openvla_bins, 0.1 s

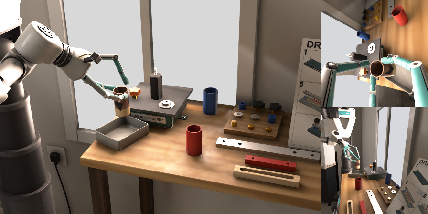R -108 -51 1423, 65 36 67, -52 85 4, 37, tips 0 -21 197, 25 10 198, -25 9 199. Camera 777, -3 -88 -47

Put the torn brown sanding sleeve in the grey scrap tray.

128 128 128 128 128 128 32 128 128 128 128 128 128 128 128 128
